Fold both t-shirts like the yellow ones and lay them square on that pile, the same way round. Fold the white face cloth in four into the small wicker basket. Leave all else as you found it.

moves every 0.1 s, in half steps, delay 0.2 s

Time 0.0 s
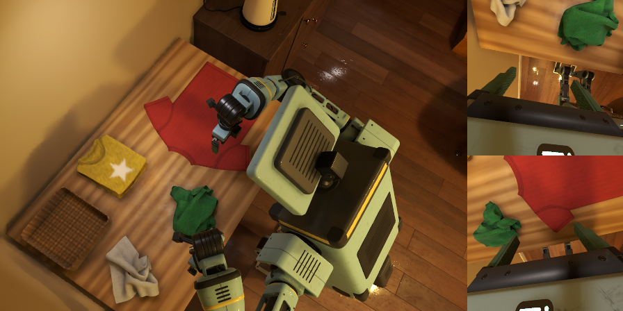C568 R524802383499600500555500583110e578781428 L510795283500600499556501583110e537756213

hold
B500498500
B501494500
B503487500
B504481500
B505476500
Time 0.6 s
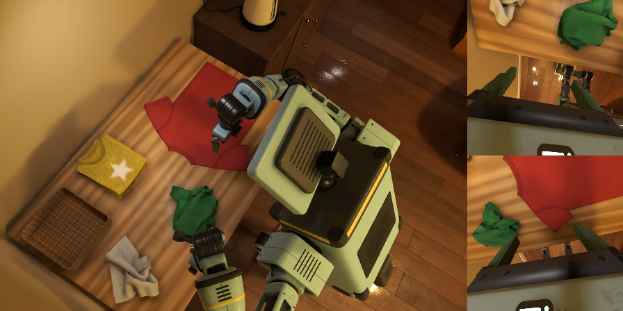C568 R525802384500600500555500583110e578781429 L511795284500600500556500583110e538757214

B505471500
B506468500
B506466500
B507465500
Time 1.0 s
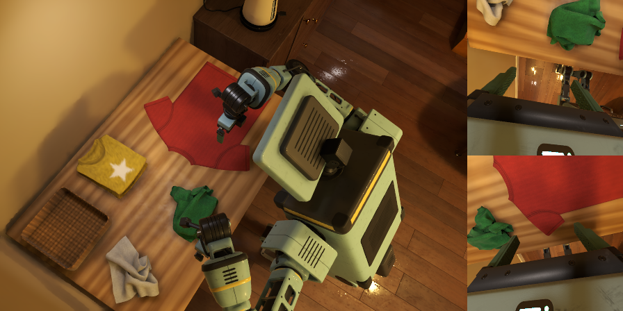C568 R529802395500600500555500583110e582781438 L515795294500600500556500583110e542757223

B507465501
B506467501
B505470500
B505474500
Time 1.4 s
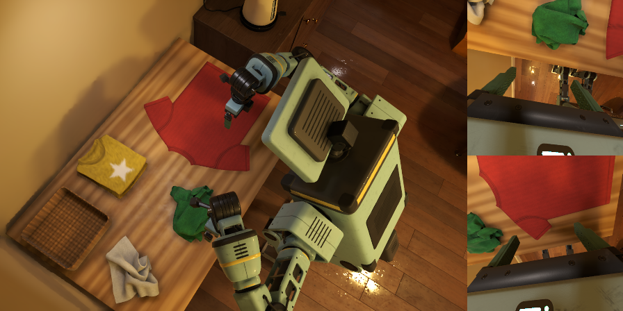C568 R535802409499600500555500583110e588781452 L521795309500600499556501583110e548757237

B504479500
B503485500
B502491500
hold
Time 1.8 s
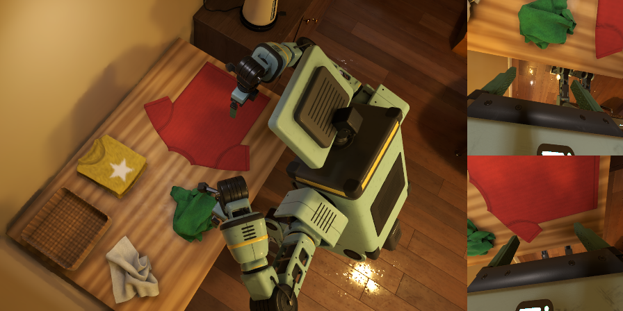C568 R540803419499600500555500583110e593781463 L526795319500600499556501583110e553756248

hold
R500502500500502500494
R510512510500514500500e513498519
R518524524500528500488e524494535
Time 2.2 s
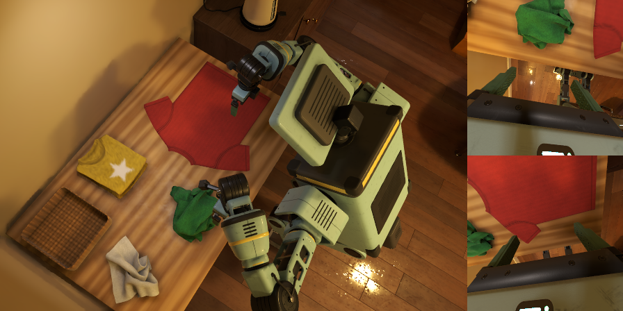C568 R540802420499600500555500583110e594781465 L526795320500600499556501583110e554756250

R523530529500534500500e531490539
R523530527500534500494e535488539
R521530526500534500500e536488537
R521530528500534500494e532490533
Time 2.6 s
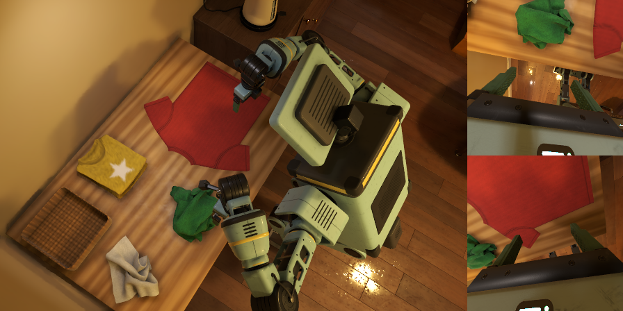C568 R544808425499600500571500571092e598780471 L526795320500600499556501583110e554756250

R521530528498534500500e535484531
R521530526498534500494e535484529
R523528527500534500500e530496526
R523530527500534500494e528506526
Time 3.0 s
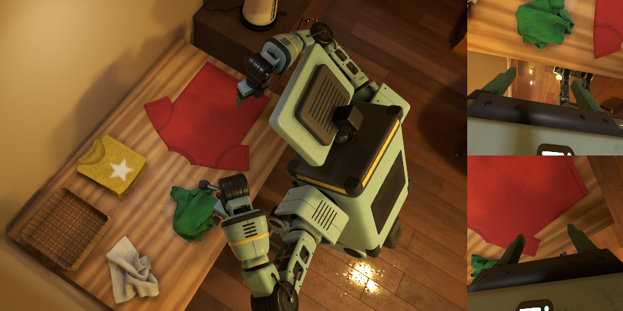C568 R549814431499600500586501550080e606777478 L526795320500600499556501583110e554756250

R521530526500532500500e526514525
R521530528500532498494e524514523
R521530526500534500500
R523530527500534500493
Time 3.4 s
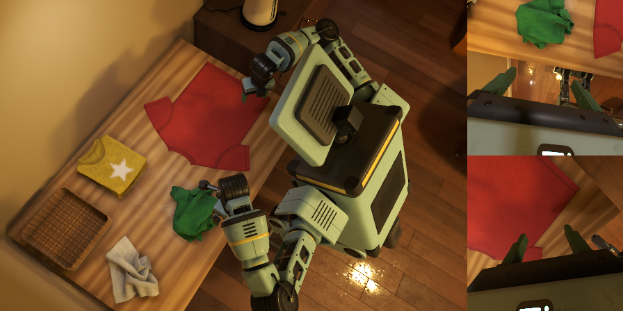C568 R554821436499600500596501527068e613778484 L526795320500600499556501583110e554757250

R523530527500534500500
R521530526500534500494
R521530526500534500500
R521530526500534498494
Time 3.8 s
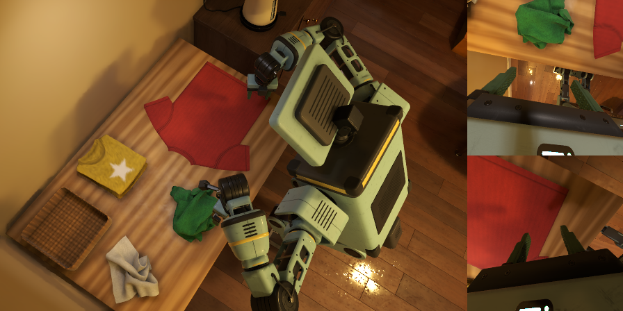C568 R558827442499600500600501501055e619781489 L526795320500600499556501583110e554757250

R521530526500532498500
R521530526500532500494
R523530527500534500500
R523530529500534500494
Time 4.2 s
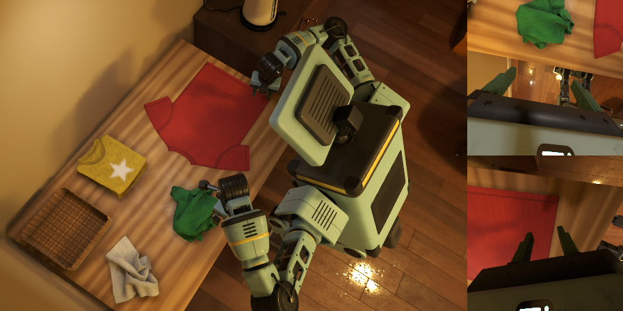C568 R563834448500600500597500476043e625785492 L526795320500600499556501583110e554757250

R521530528500534500500
R520528524500532500500
R513518515500520500500
Re506494501
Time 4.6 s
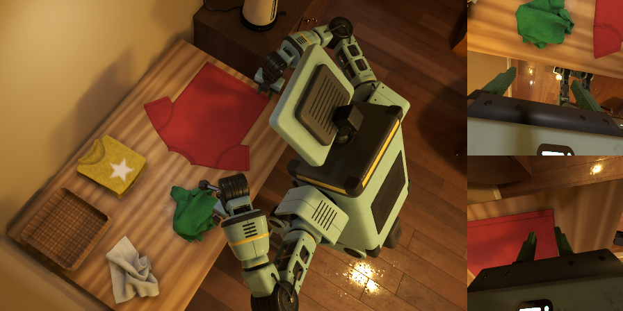C568 R568840454500600500588500452036e632788496 L526795320500600499556501583110e554757250

hold
hold
hold
L500500500
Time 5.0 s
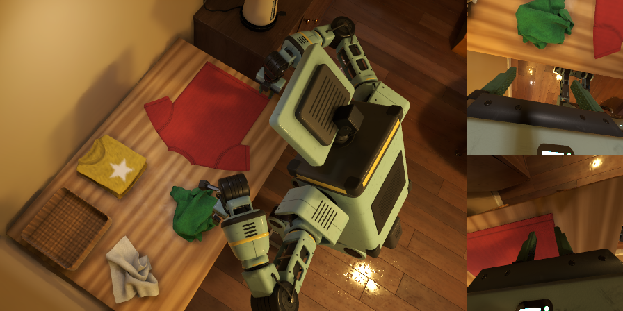C568 R569842455500600500585500447036e634788497 L526795320500600499556501583110e554756250

L498502498502500498500
L498506498504502499500
L496512497507502497500e500520490
L494516497509502498500e498528487
L494518497511504496500e495536485
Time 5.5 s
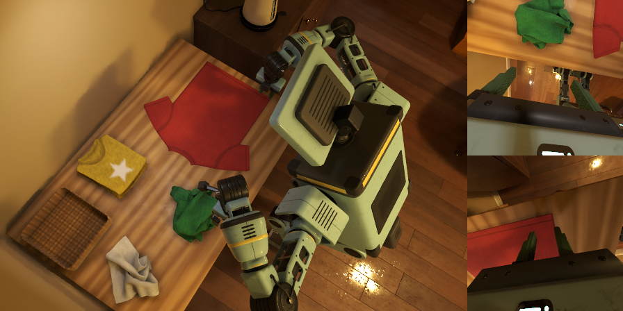C568 R569842455500600500585500447036e634788497 L526795320500600501557499582110e553758249

L494522499513506494500e491544484
L493526503513508494500e487550485
L495530507515510495500e486554487
L497532514517512495500e481562490
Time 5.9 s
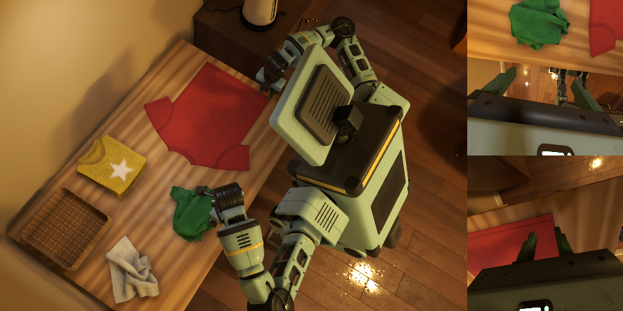C568 R569842455500600500585500447036e634788497 L525799319504599509559490580110e552766246

L498534522517516495500e474566495
L498536530518520493500e469562504
L499536538518522493500e464566509
L503534547517526495500e455566520
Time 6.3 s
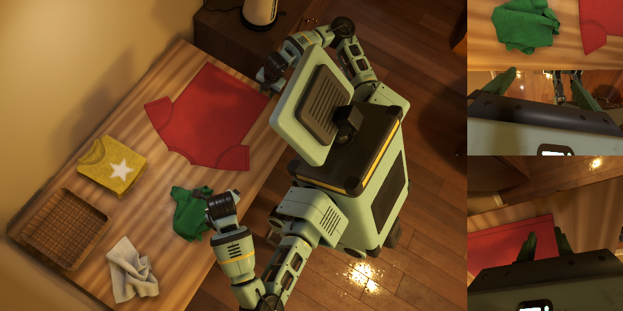C568 R569842455500600500585500447036e634788497 L524806322510597521565478572110e548779244

L508532556516530499500e452562529
Re500498502 L510530565516532499500e448554537
L515526572514536501500e444542546
L522522577511540504500e440534556
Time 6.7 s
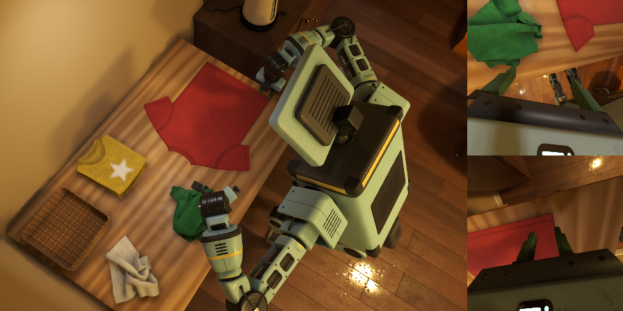C568 R569842455500600500585500447036e634788497 L525814332519593530577467555110e538793249

L528518579509540506500e441526562
L530514575507540507500e444514567
L533512572504542509500e445504573
L535510570502544513500e447494577
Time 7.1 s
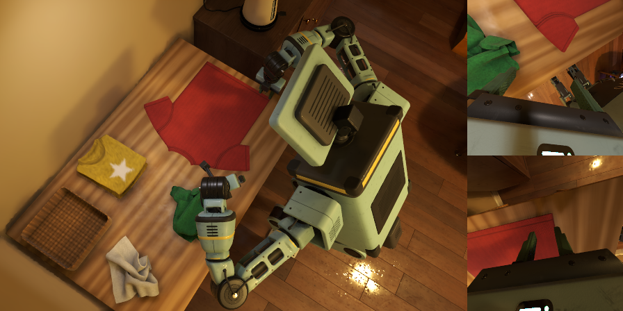C568 R569842455500600500585500447036e634788497 L529819348526591532589464528110e526801261

L537508564501542515500e455484575
L536508556499540516500e463470574
L536510548495538517500e468462571
L533510541492536519500e474456574
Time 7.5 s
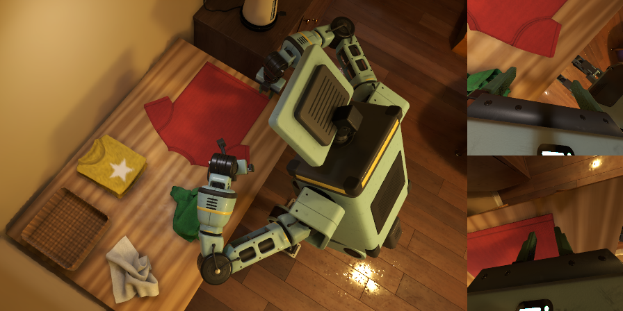C568 R569842455500600500585500447036e634788497 L537821362527593525596472497110e515800278

L528510536492534519500e481454570
L523510529492530519500e487454559
L520510522492528519500e491454555
L515510515492524519500e497458548
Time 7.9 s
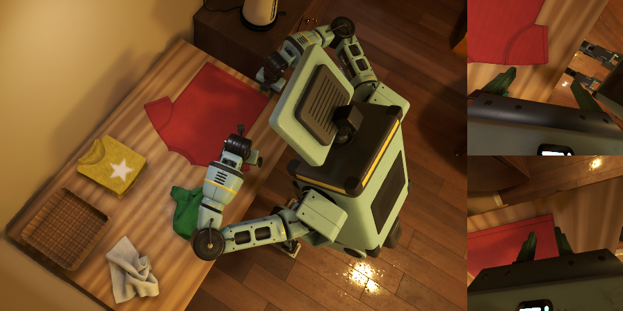C568 R569842455500600500585500447036e634788497 L544824371520597514595485472110e510791294

L510508512491520517500e500458543
L506506509493516515500e502462533
L505506507494514511500e503470527
L504506503494512509500
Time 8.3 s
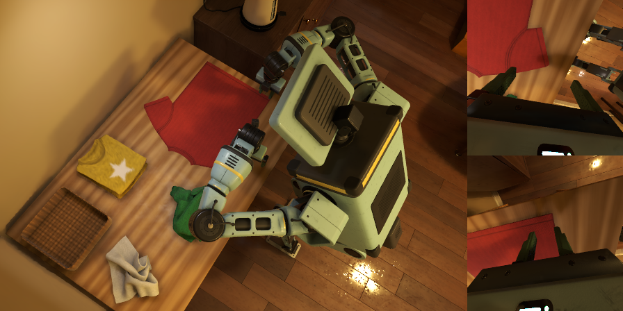C568 R569842455500600500585500447036e634788497 L547826375508600505589495455110e509781305

L502504502497508507500e504482519
L502502502497504506500
L500500500
hold
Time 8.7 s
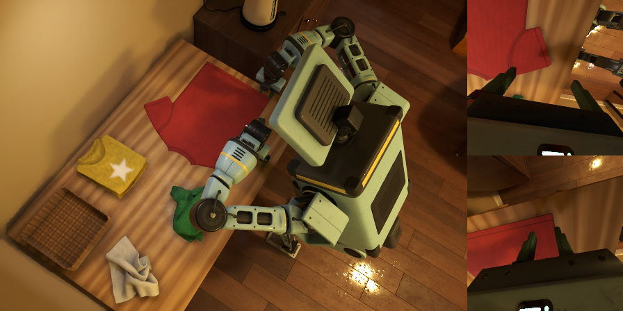C568 R569842455500600500585500447036e634788497 L548827376501600501585500448110e510776310

hold
hold
R500508500 L500522500500500500487
R500514500 L502544500500500500475
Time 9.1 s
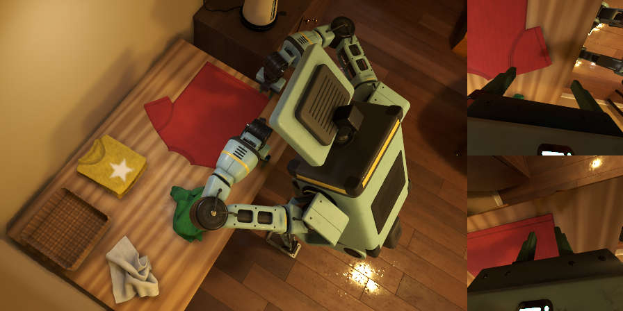C568 R569842455500600500585500447036e634788497 L548827376500600500585500447110e510775310

R500518500 L502552500
R500516500 L500550500500500498487
R500516500 L500546500e496520499
R500514498 L500542500500500500487
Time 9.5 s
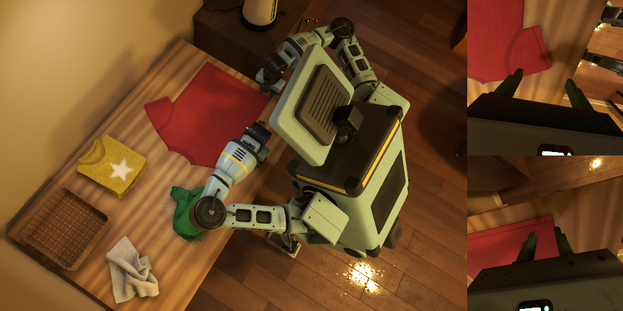C568 R569844455500600500585500447036e634789497 L548834376500600500585500447085e509779311

R500514498 L500538502
R500514500 L502536502502500500488
R500514500 L502532500
R500512500 L500526498500500500487
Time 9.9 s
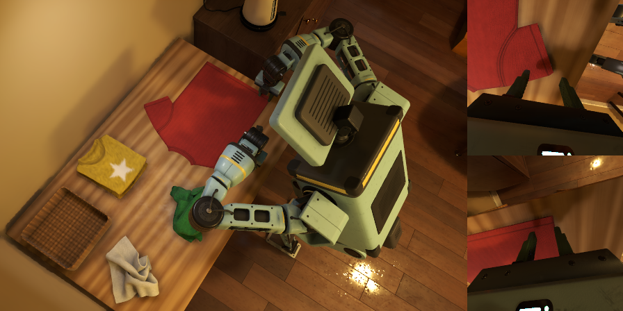C568 R569848455500600500585500447036e634791497 L548844376500600500585500447060e508784312

R500510500 L500522500
R500512500 L500518502
R500512500 L500514500
R500510500 L500512500
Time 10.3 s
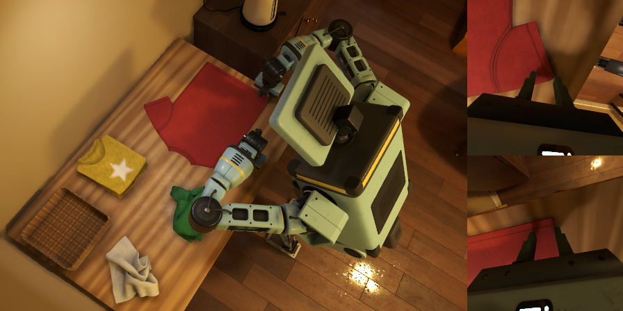C568 R569850455500600500585500447036e634792497 L548850376500600500585500448035e508788312

R500508500 L500510500
R500508500 L500508500
R500506500 L500506500
R500506500 L500504500
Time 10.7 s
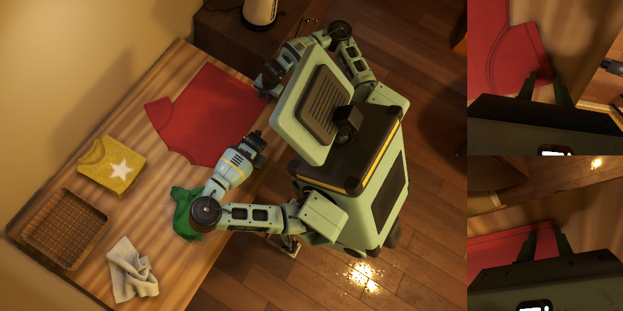C568 R569853455500600500585500447036e634794497 L548853376500600500585500448035e508789313

hold
L500502500
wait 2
R500506500 L500504500
R500508500 L500506500
R500510500 L500508500
R500512500 L500510500
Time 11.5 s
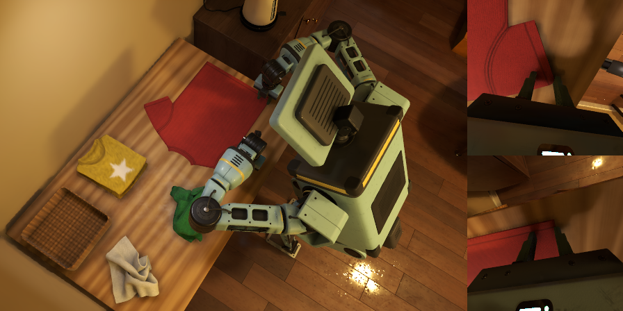C568 R569853455499600500585501447036e634794497 L548854376500600500585500448035e508790313

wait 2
R500508500 L500506500
R500506500498500498492 L500504500500500500494
R498504502 L498504500
R498504502498500498495 L496504501500500500494
R498506502 L495504503
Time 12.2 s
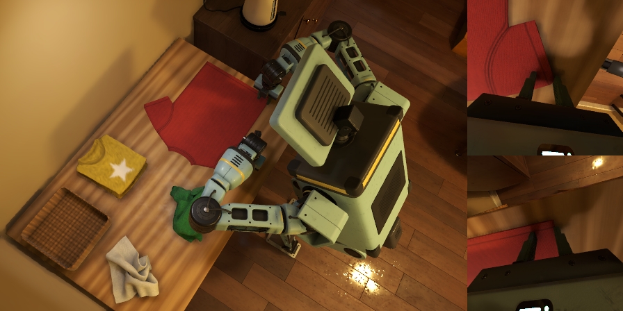C568 R569853455499600500585501447029e634794497 L548854376500600500585500448029e508790313

R498506502500500498495 L495504503500500500495
R496506501 L495504503
R498506502500498500495 L495504503500500500495
R495506503 L493506503
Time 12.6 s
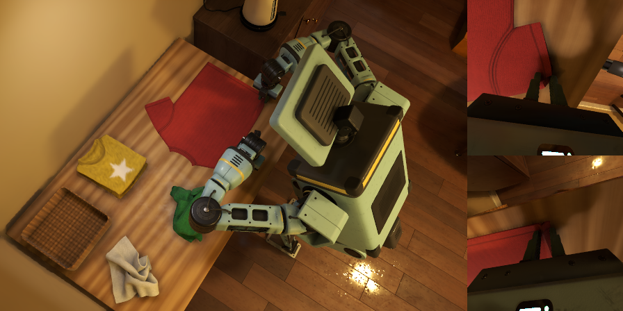C568 R568853455500600500585500447019e633794497 L548854377500600500585500447019e508790313

R497504504498500498496 L493504503500500500495
R495506503 L493504503
R495506503500500500496 L495504503500500500497
L495504503
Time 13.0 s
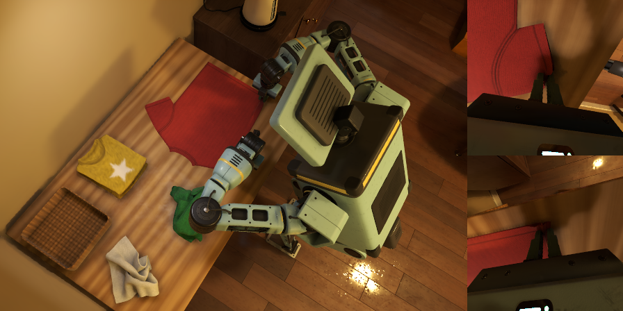C568 R568853456500600500585500448010e633794497 L547854377500600500585500447009e508790312

R498506502 L495504503
R495506503 L493506503
R495506503
L496504501
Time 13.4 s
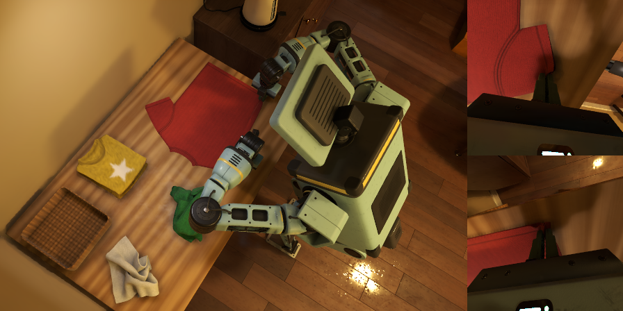C568 R567853456499600500585501448005e633794497 L546854378500600500585500447003e508790312

hold
hold
hold
hold
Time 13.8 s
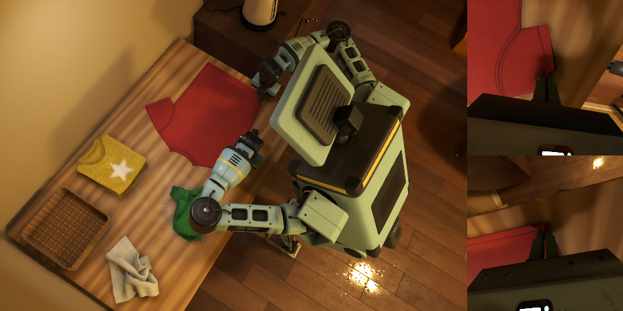C568 R566853456500600500585500448005e633794497 L546854378500600500585500447003e508790312

R496500501 L493494505
R495496503 L486482508e503482505
R495492503 L484474509
R495488503 L486470508
R495488503 L486470508
R495488503 L486472508
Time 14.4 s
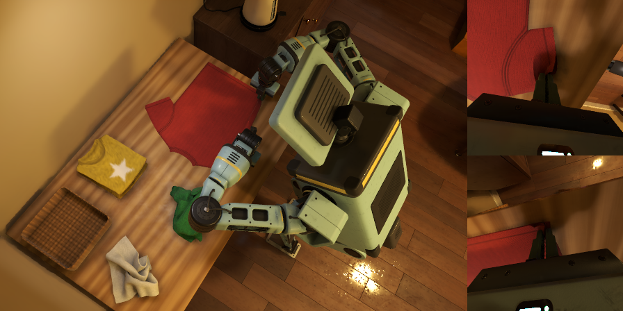C568 R566852457500600500585500448005e632794496 L543850379500600500585500447003e508787312

R495488503 L486472508498500500500
R495488503 L488474508
L493484505
R498498500
